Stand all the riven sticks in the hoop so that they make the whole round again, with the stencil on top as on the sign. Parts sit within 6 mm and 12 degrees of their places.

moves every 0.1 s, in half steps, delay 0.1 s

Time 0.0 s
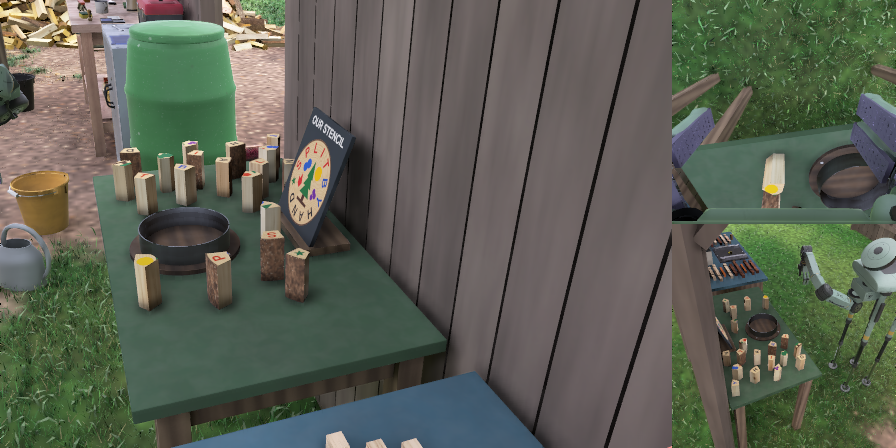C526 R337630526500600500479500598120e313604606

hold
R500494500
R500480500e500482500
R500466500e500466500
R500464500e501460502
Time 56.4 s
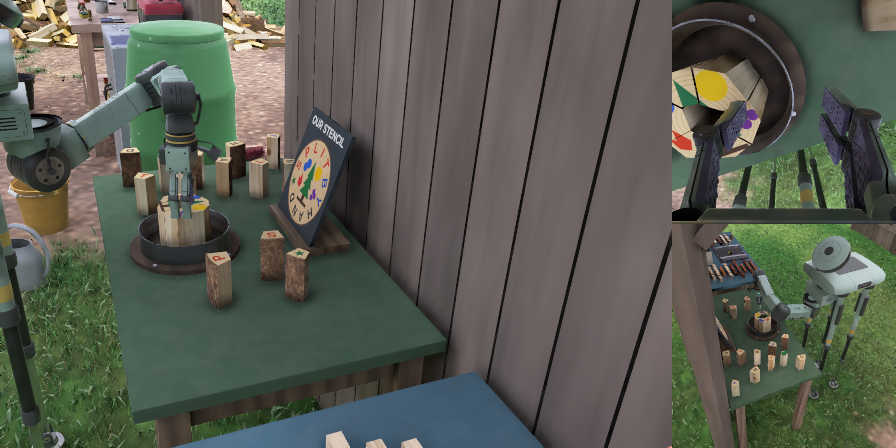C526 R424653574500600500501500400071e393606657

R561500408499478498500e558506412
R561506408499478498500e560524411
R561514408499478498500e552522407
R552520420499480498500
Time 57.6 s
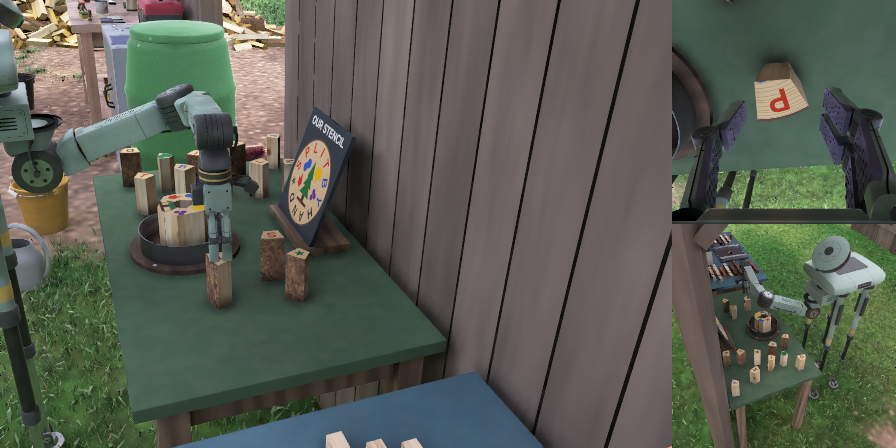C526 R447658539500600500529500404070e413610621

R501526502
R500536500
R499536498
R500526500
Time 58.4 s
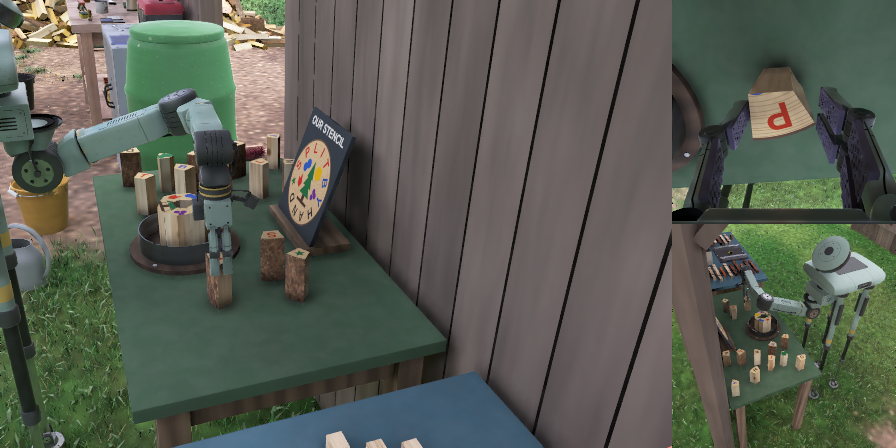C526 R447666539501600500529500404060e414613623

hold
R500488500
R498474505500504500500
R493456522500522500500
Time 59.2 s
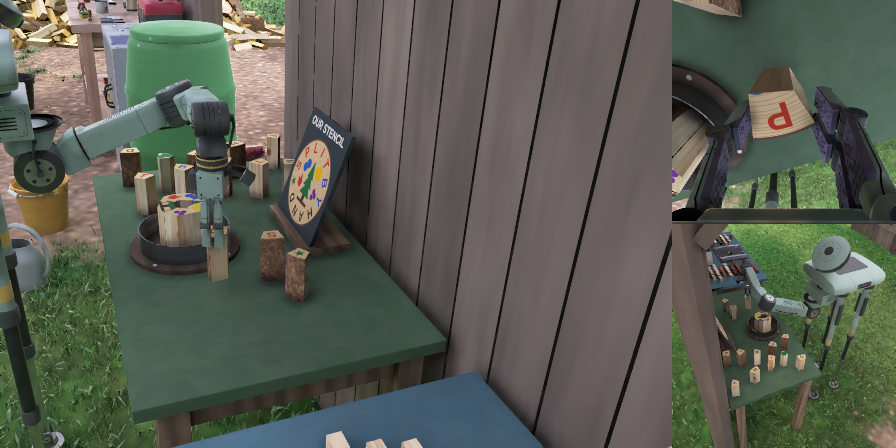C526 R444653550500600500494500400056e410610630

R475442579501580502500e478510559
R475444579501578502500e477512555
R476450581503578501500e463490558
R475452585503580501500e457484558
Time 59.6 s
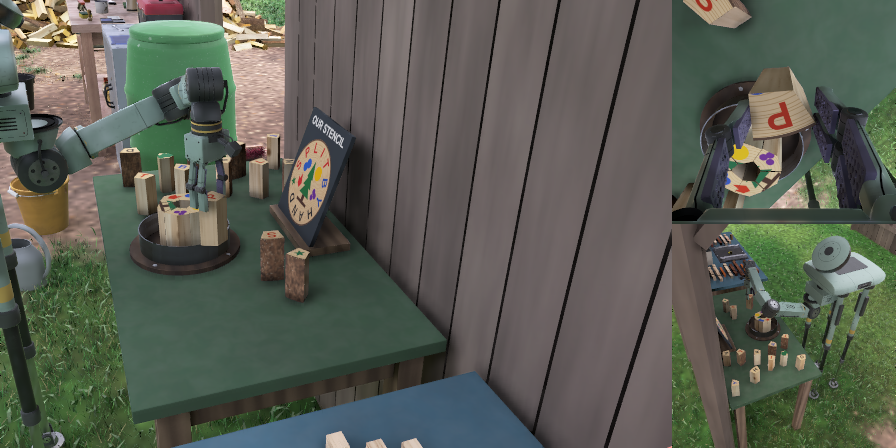C526 R438641567500600499439499421056e405611643

R472456588501580502500e447480561
R473466590501580502500e436476565
R472474593502580499500e437486563
R472482593502578499500e437498563
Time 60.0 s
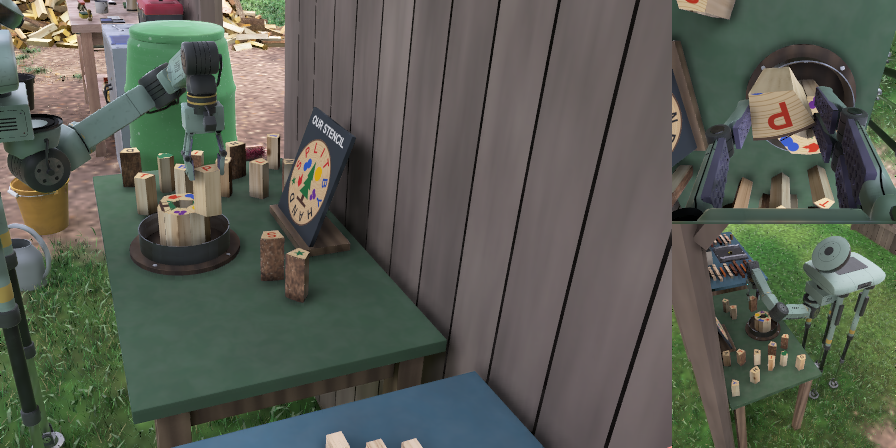C526 R433633586500600500405500469056e393607657

R472494595501578502500e429498563
R471500597501580502500e422496560
R470502595501578502500e420500556
R473504586501572502500e421496545
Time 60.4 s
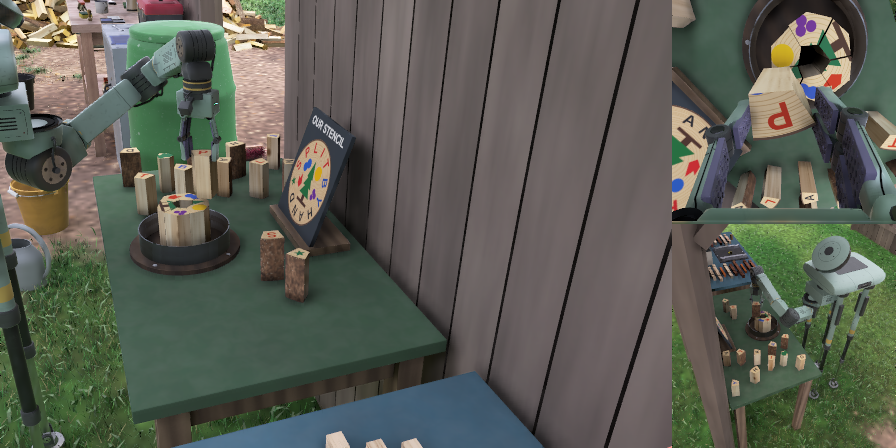C526 R426631607500600500404500528056e378606671

R479508571502560499500e434500534
R484508550502538499500e457508524
R492506526
R499502509501504502500
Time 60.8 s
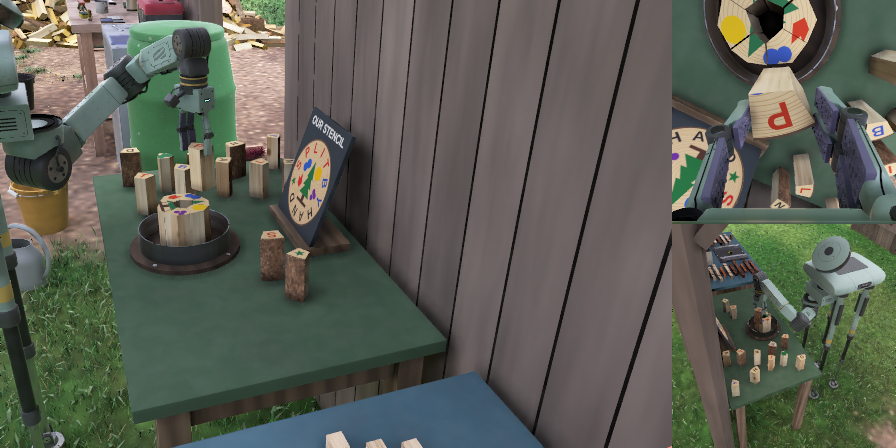C526 R422633620500600500420500560056e364607679

hold
R500500500500500500500
hold
hold
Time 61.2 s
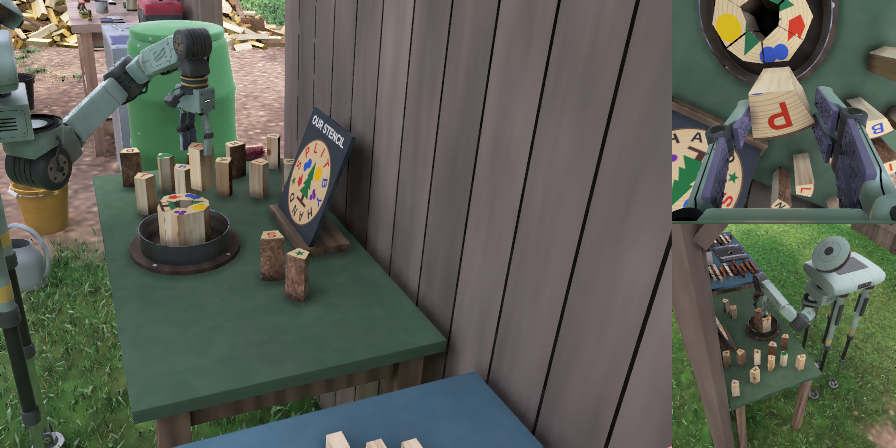C526 R422633621500600500420500560056e364608679

R498508501e492496503
R496520501e482492504
R496532499e477492506
R497544499e486504507
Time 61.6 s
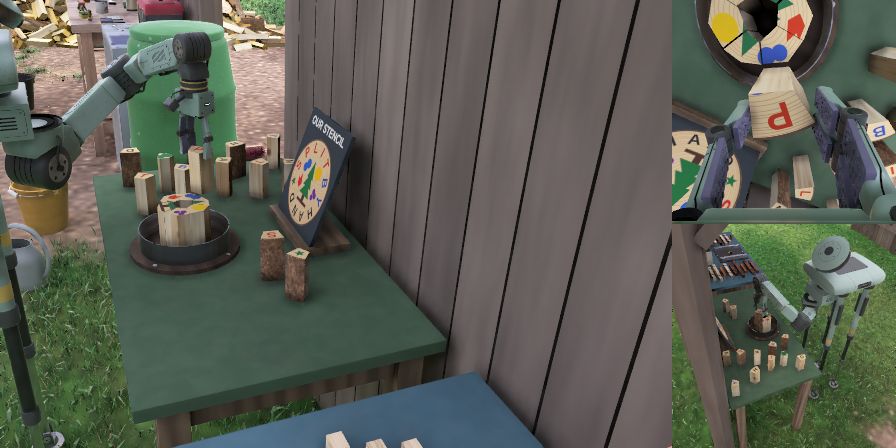C526 R421636621500600500420500560056e362607680

R499562498e493520511
R501574497e498530513
R501580497
R499576498
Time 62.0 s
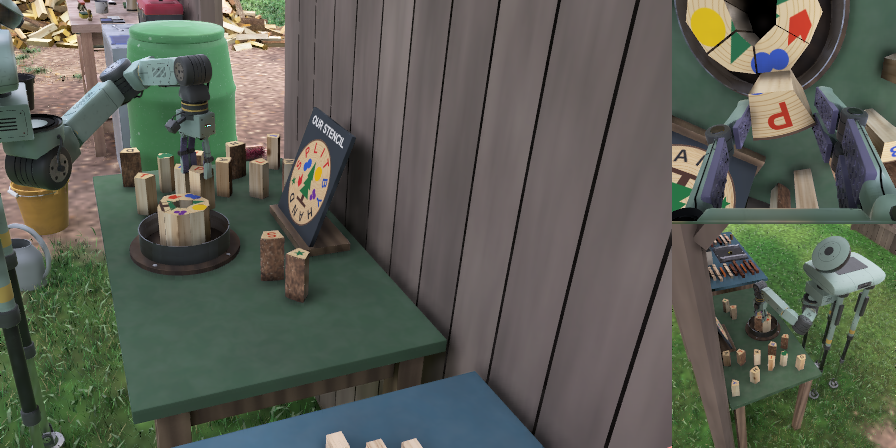C526 R421651620500600500420499560056e360611682

R500560500
R500542500
R500524500
R498512501500500500510
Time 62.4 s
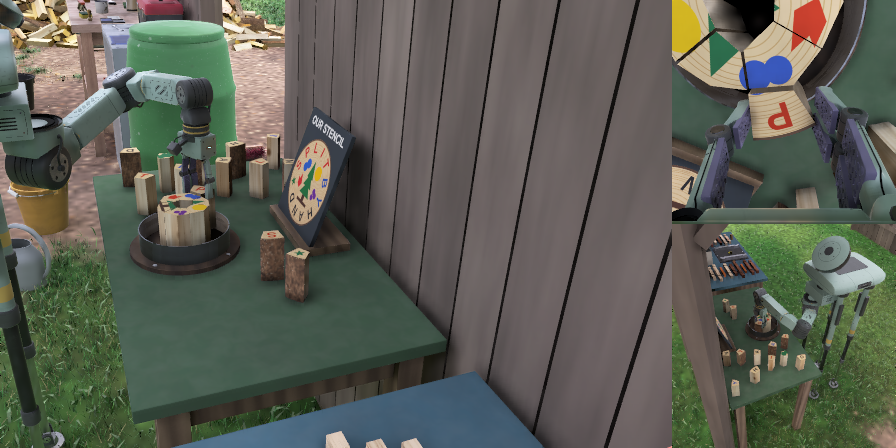C526 R421663620500600500420500560056e360617684

R500504500500500500509
R500500500
hold
hold
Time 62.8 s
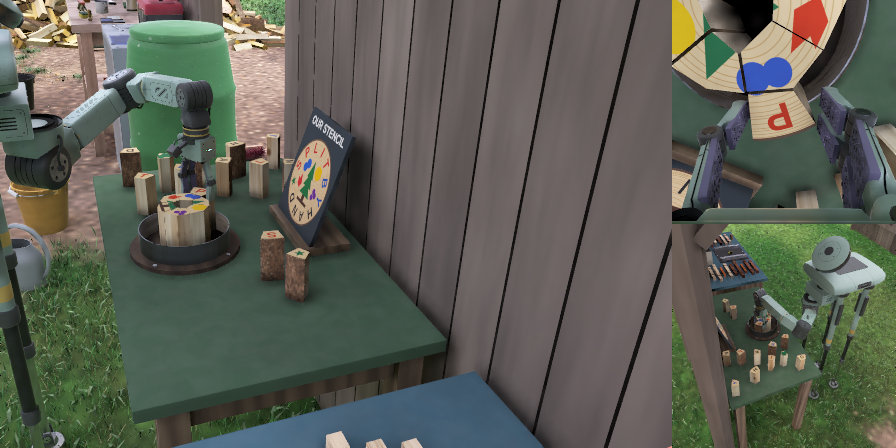C526 R421663620500600500420500560065e360618685

hold
R500490500
R500476500
R499462504
R497454516500498500493
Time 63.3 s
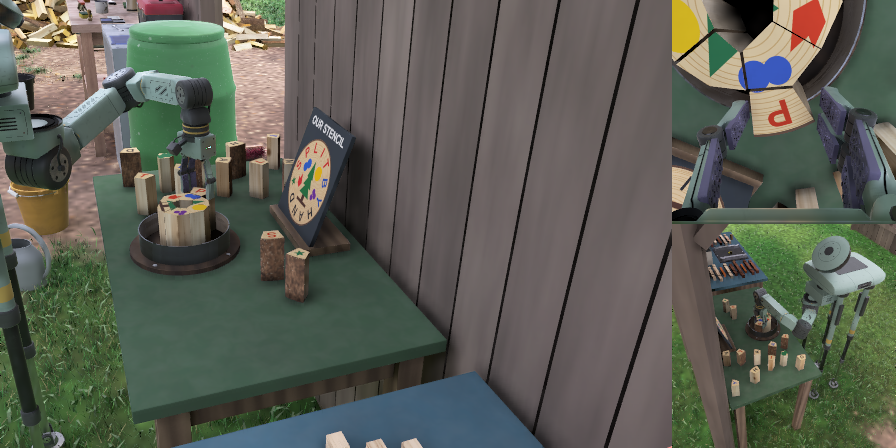C526 R421661620500600500420500560065e360617684

R491462546500496500500
R481476577500494500500e437504520
R477490595500492500500e411490519
R476498600500490500500e413488512
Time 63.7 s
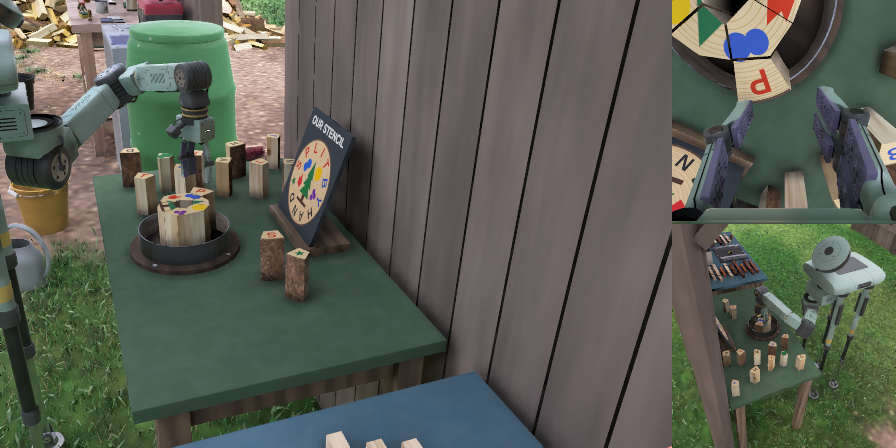C526 R419653630500600500419500558058e353615686

R478500599500490500500e426504512
R477500604500490500500e426500507
R475500602502490499500e427486498
R475500602502490499500e437494497
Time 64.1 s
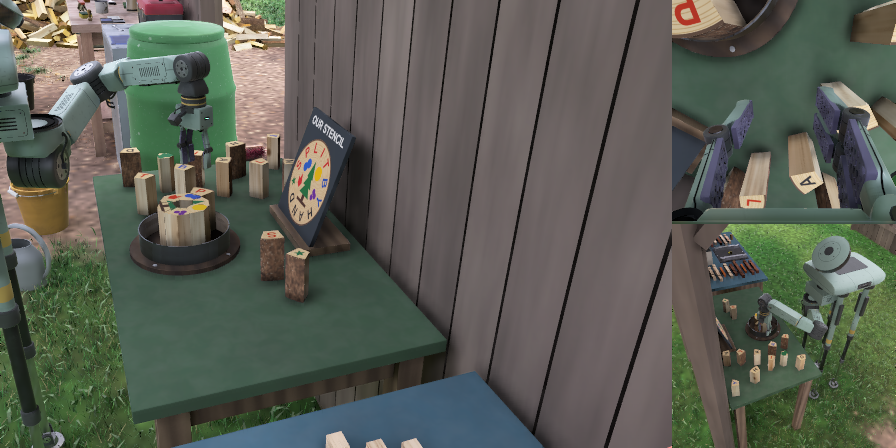C526 R414653651500600499415501552058e335614689

R477500602503492501500e452512502
R477502604501492502500e461516503
R477508602500490500500e464510500
R479514595502490499500e461488491
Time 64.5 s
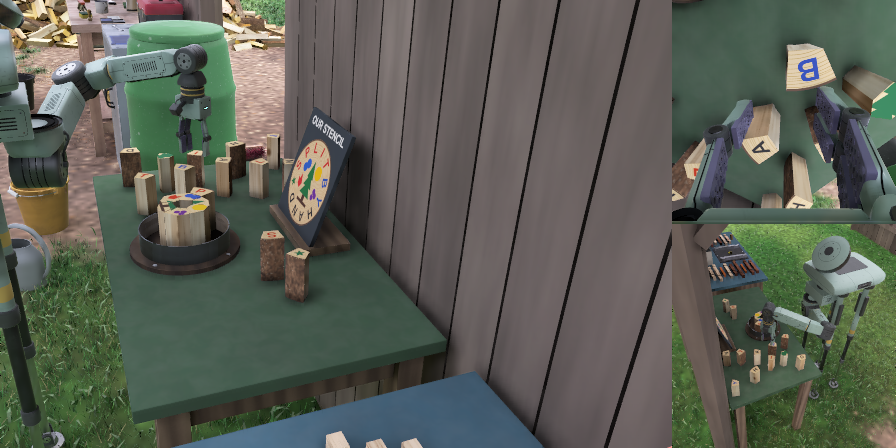C526 R409653674500600499411500546058e323616689

R481518585502492499500e467486491
R484518567502494499500
R489516542
R496510518
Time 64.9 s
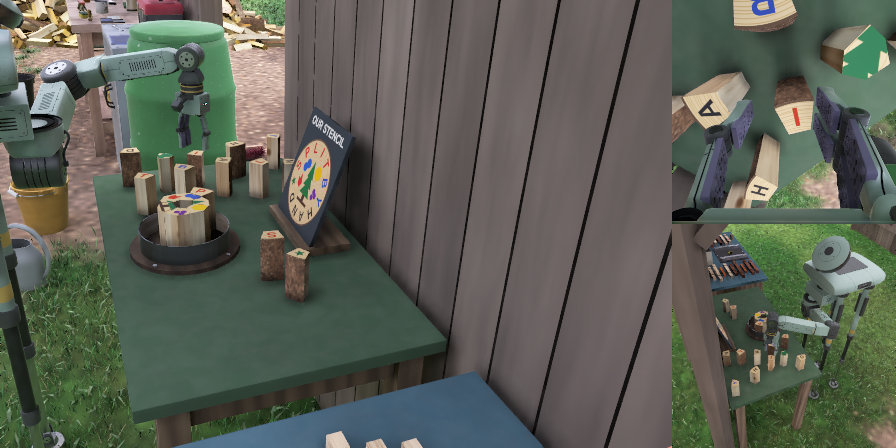C526 R405656692500600499409501541058e316615688

R499504504
hold
hold
R500514500
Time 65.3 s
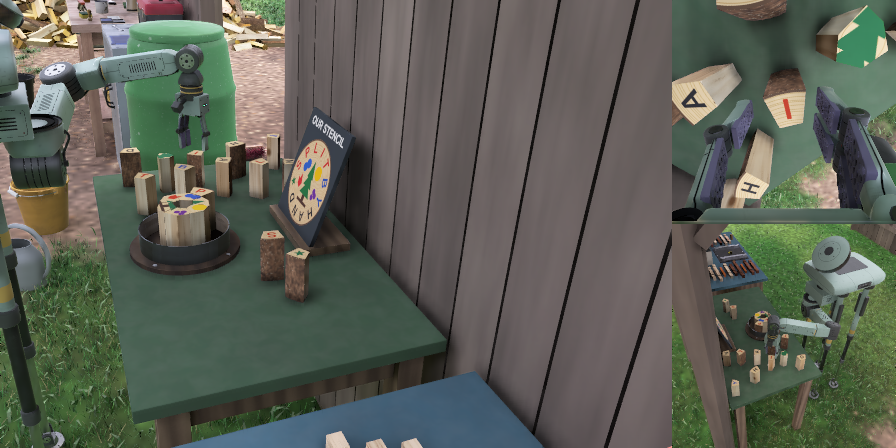C526 R404658694500600500409500540058e316616688

R500526500501502502500
R500534500
R502534499
R500526500
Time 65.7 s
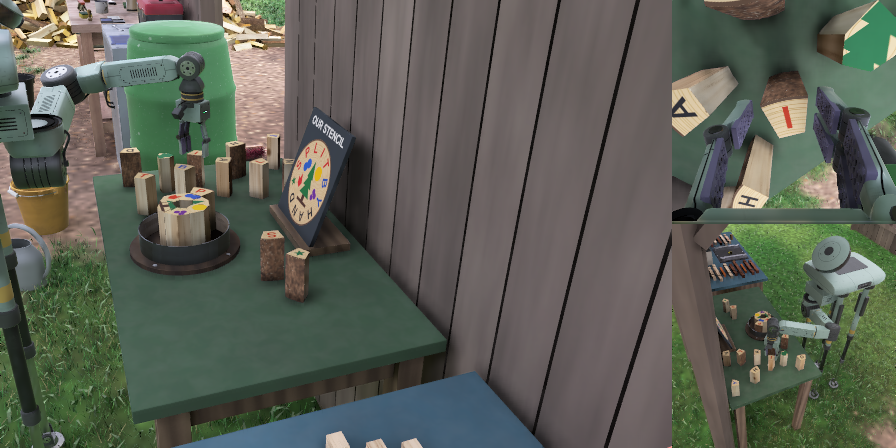C526 R404663694500600500409500541058e316618689

R500512500500500500479
hold
R500502500
hold
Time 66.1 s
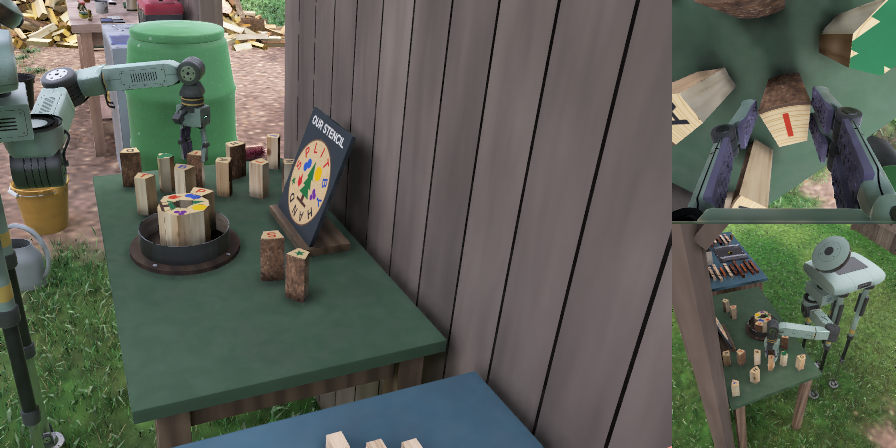C526 R404666694500600500409500541044e315620689

hold
R500490500
R501474497500498500500
R504450492500486500500
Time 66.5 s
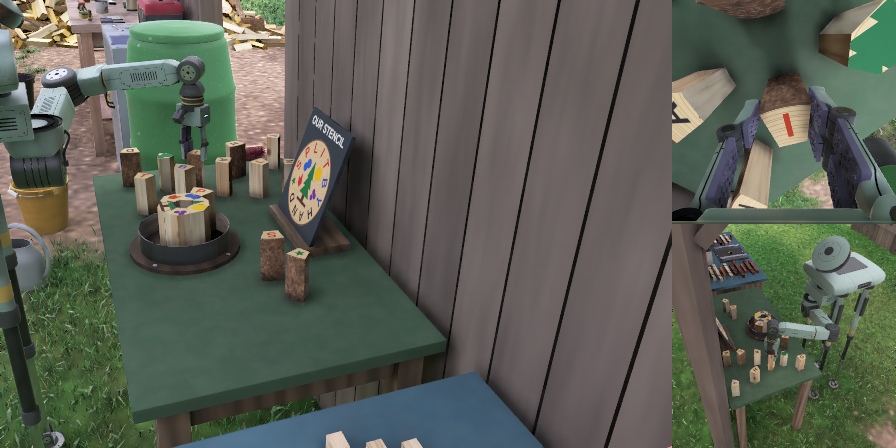C526 R404665694500600500409499541043e315620689

R505430485500472500500
R509412478500460500500
R512402468500450500500
R520410448500444500500
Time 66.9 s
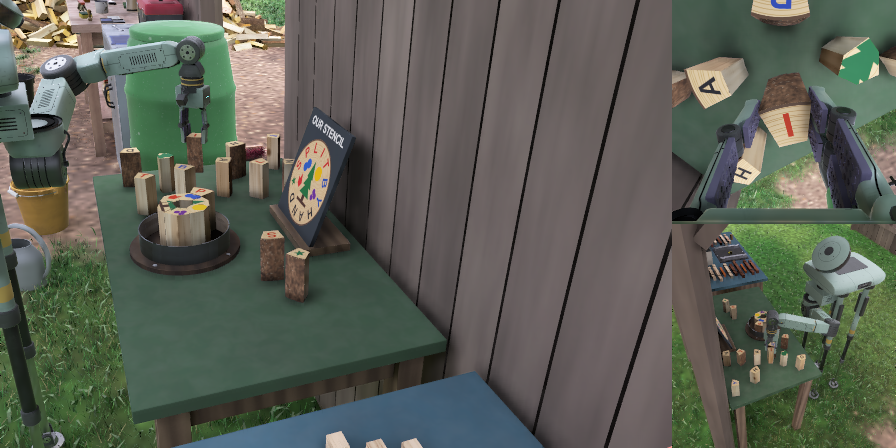C526 R406648690500600500402500518043e318611687

R528428429500444500500e534456483
R535448413500444500500e540464486
R537466406500444500500e543474489
R538476399500444500500e550480491
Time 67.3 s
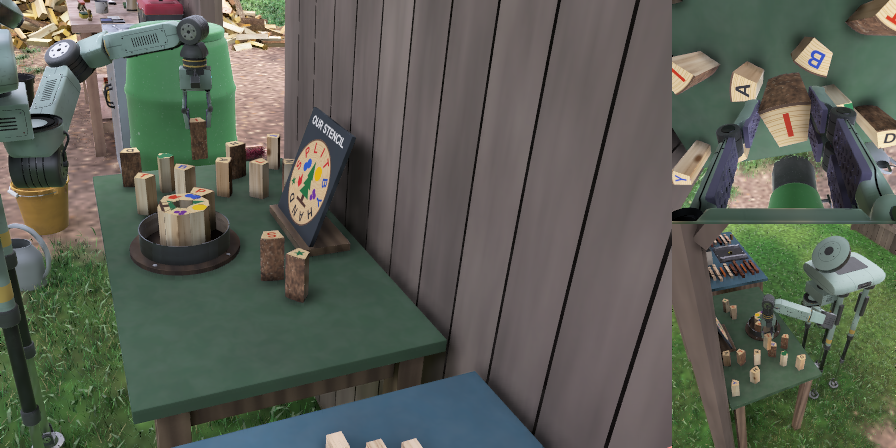C526 R412634675500600500403500477043e325600682

R538484399499444498500e557492494
R538490399499442498500e562498495
R540494399497442499500e567496491
R540498399498444501500e575500490
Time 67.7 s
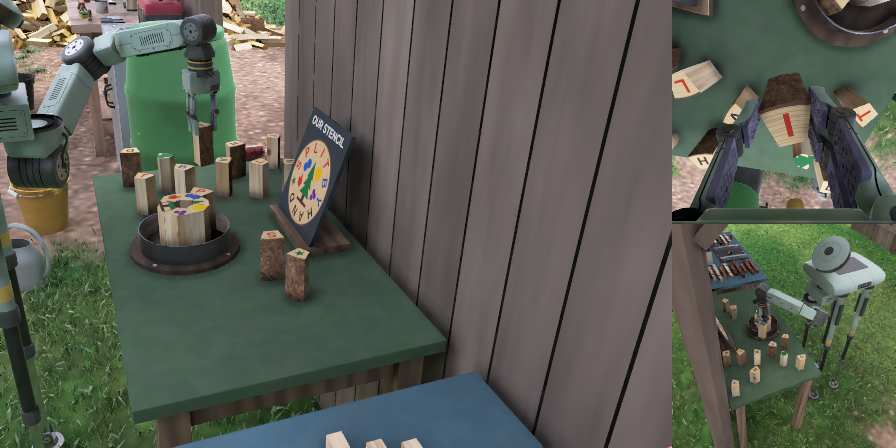C526 R420631652500600501421500439043e337597681

R540500399498444501500e583508489
R539502401500444500500e581506484
R540500399499442498500e580498474
R540500399499444498500e582498467
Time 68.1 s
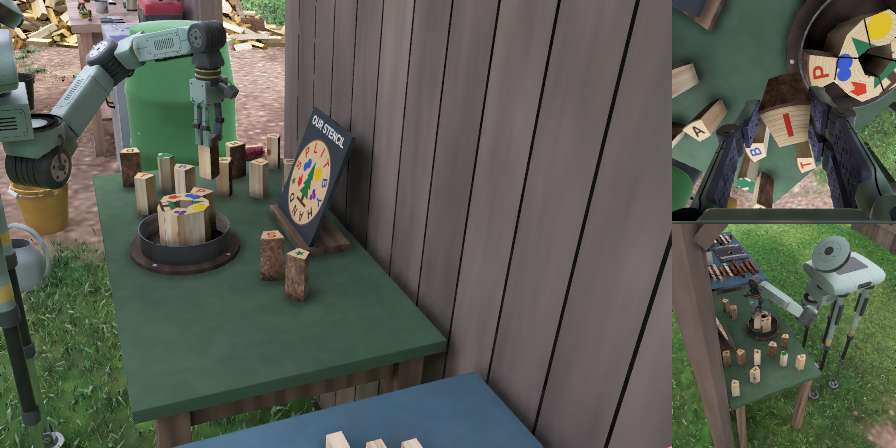C526 R429631630499600500453500412043e354597677

R538502399499444498500e582502462
R535506409500450500500e575504461
R528508424500458500500e562508465
R519508451497476499500e542514481
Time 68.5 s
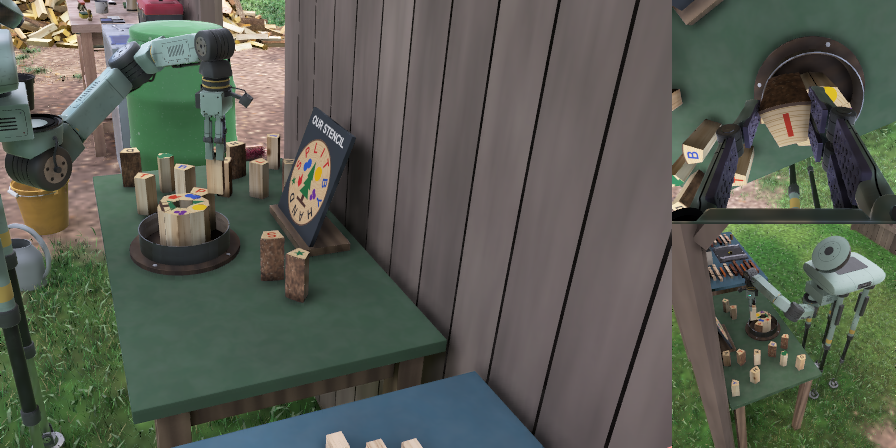C526 R437632610499600501489501401043e372597669

R511506477497490499500e526518495
R504502494e511512500
R499500498
hold
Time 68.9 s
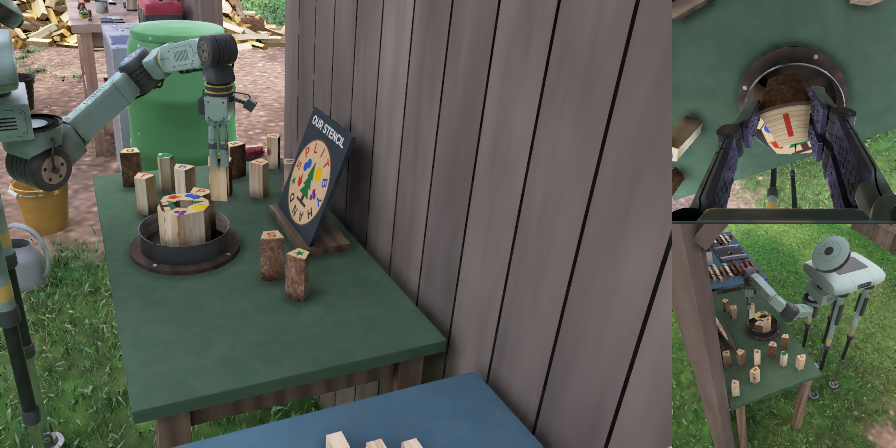C526 R439633605500600500497500400043e378600666

hold
R500510500
R500522500
R500534500
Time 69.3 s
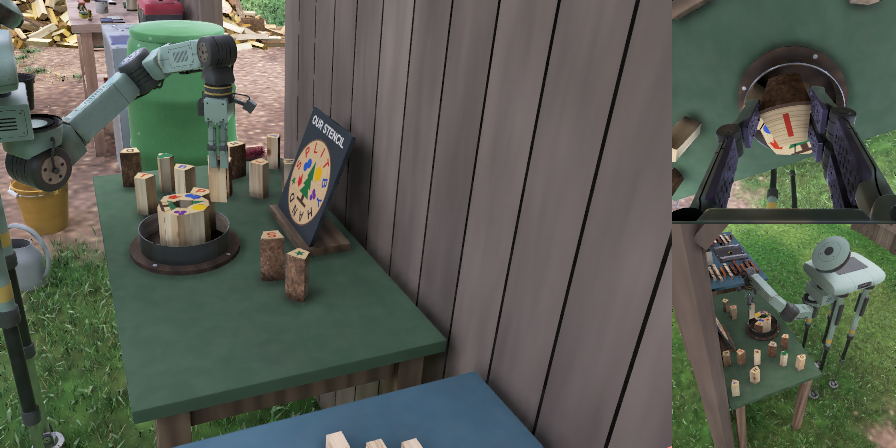C526 R439634605500600500497500400043e378600666

R498546501
R496562499
R496574499
R497580499
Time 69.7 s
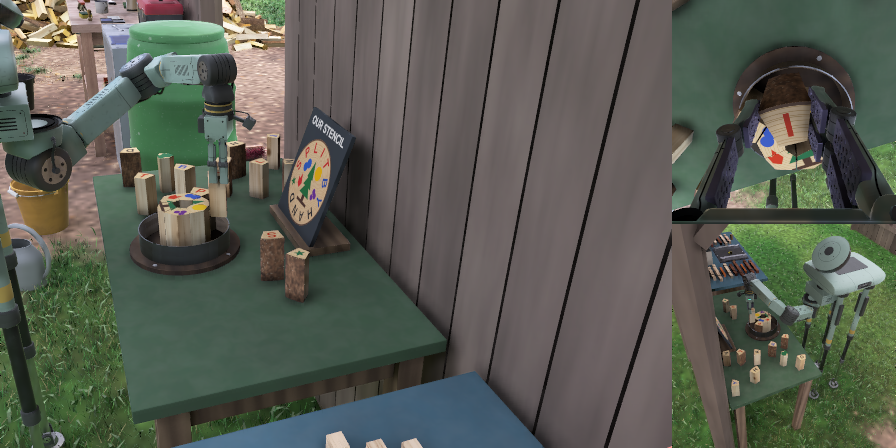C526 R438646605500600500497500400043e378604669

R500576500
R500562500
R500544500
R500522500
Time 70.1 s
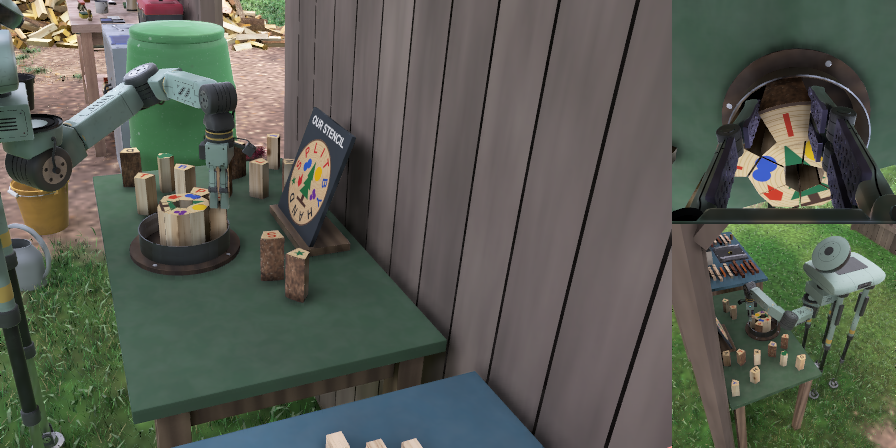C526 R438661605500600500497500400043e379610672

R500510500500500500510
R500502500500500500509
hold
hold
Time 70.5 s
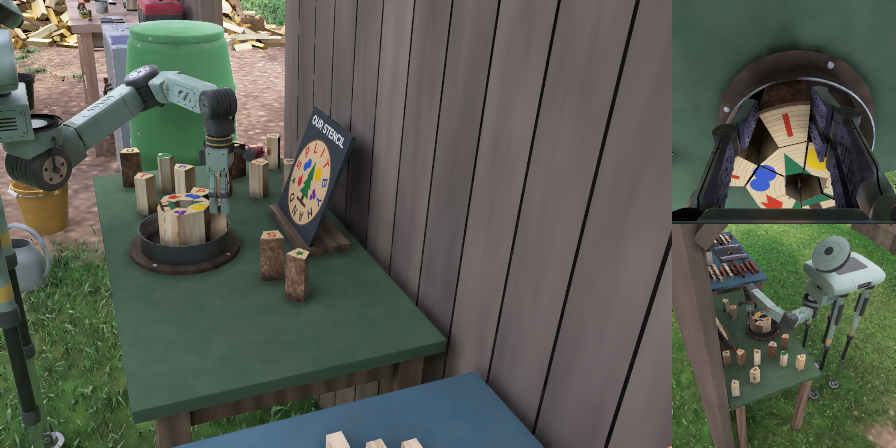C526 R438663605500600500497500400052e379612673

hold
hold
R500488500
R499474503
R500458511
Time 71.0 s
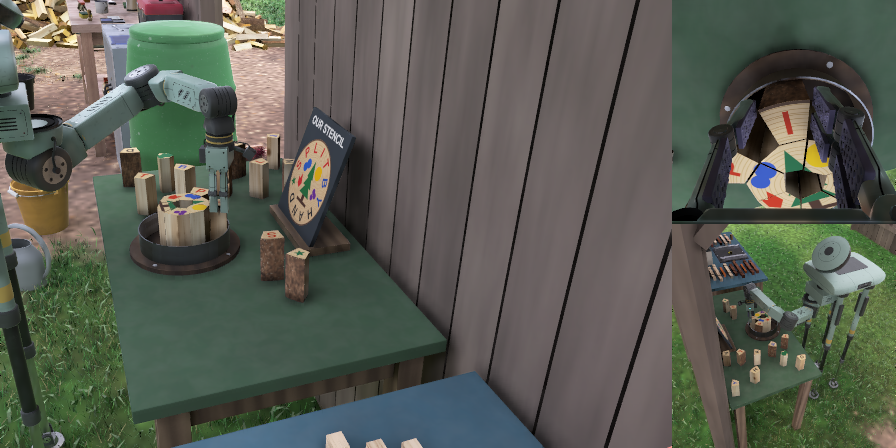C526 R438661605500600500497500400052e379611672

R499452528500500500509
R501464561
R500484596502502499500e455516535
R502494612
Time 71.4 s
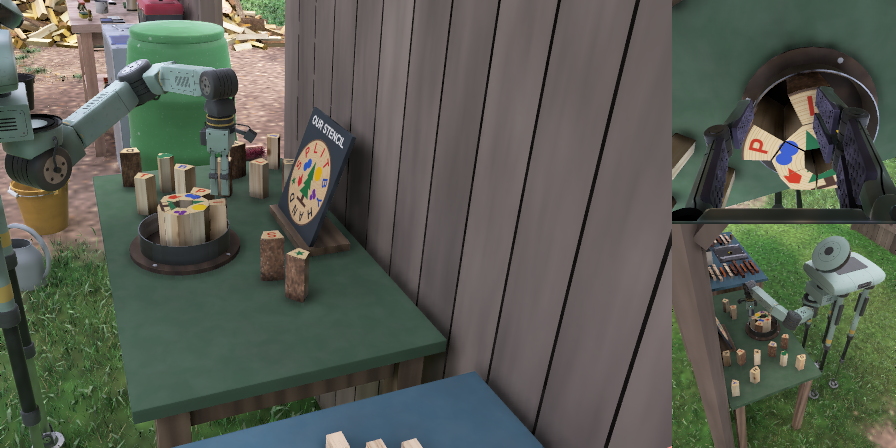C526 R438653614500600500497500400061e375609674

R500498613500502500500
R501500610500504500500
R502502614
R510502611
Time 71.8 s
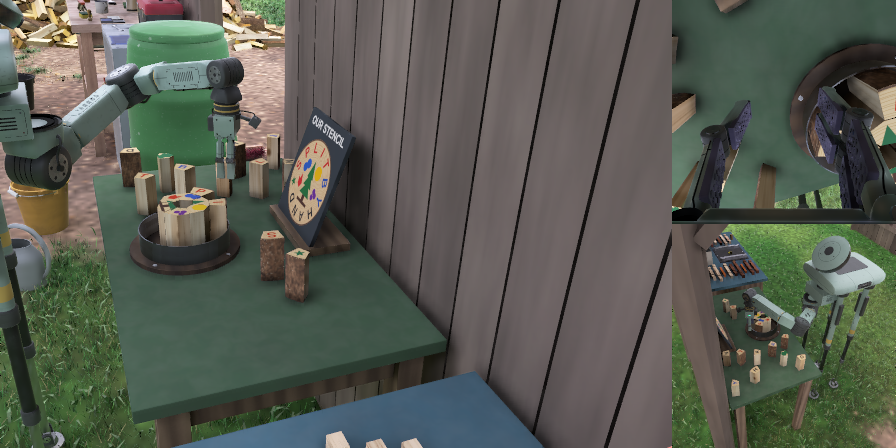C526 R438653639500600499494499400061e363614682

R519500612503502501500
R532500608e493488498
R544500599502502499500e509480490
R564500585502502499500
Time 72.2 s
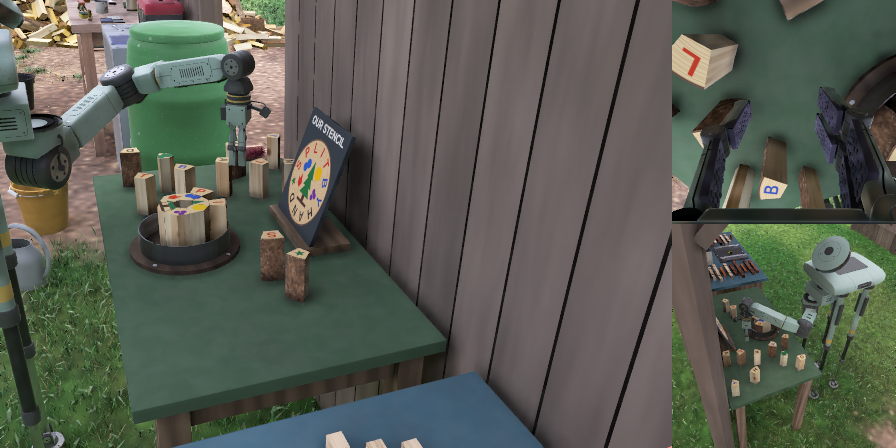C526 R443653662500600499493499400061e358615684

R585500572502504499500
R599506556
R600508549
R586516544503502497500
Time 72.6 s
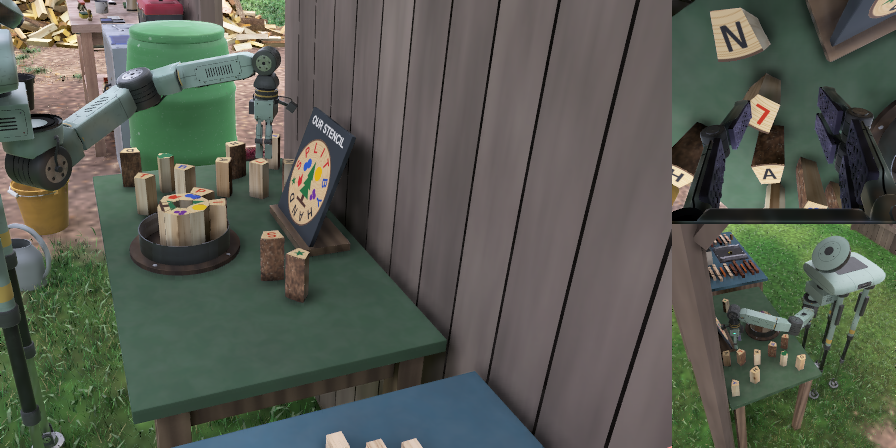C526 R461654677499600499491499400061e372615679

R569522544
R543522531
R521514516
hold
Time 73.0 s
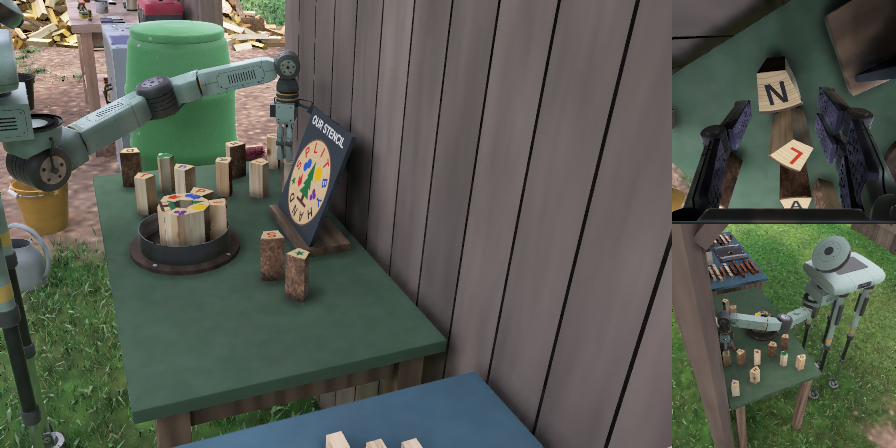C526 R473658685500600499490499400061e386618670

R503500501
R502500499500500500500
hold
hold
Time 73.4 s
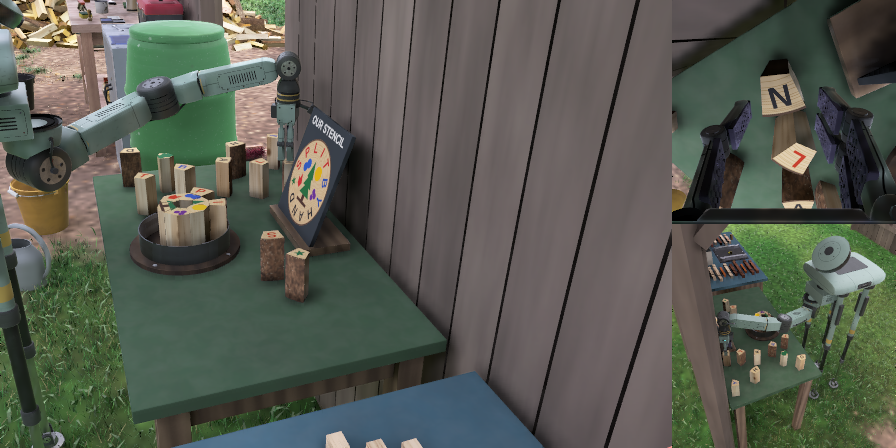C526 R473658686500600500490500400061e387618670

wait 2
R502512499
R502524499500502500500
R500536500
R498536501
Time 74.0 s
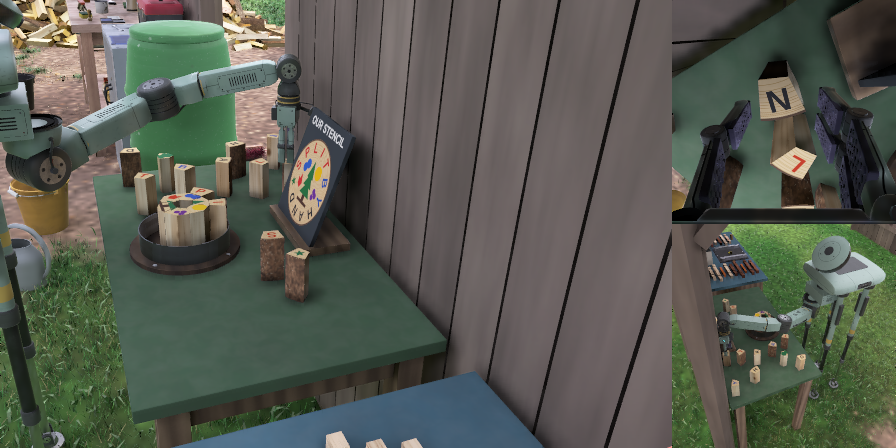C526 R473660686500600500490500401061e387620670

R500526500
R500512500500500500479
hold
R500502500
